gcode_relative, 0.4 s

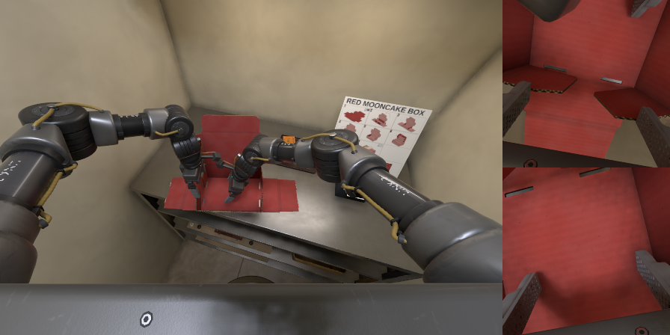R 525 94 868, 2 42 -91, 100 -4 0, 96. L 515 199 944, -3 0 -100, -100 2 3, 108. Base. Head 0 54. Camera 119 -1 1592, 58 0 -81, 0 -100 0

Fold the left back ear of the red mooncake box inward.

T2 G91 G1 X2.1 Y-0.2 Z-9.5 A0.0 B-0.8 C0.0 S69.1
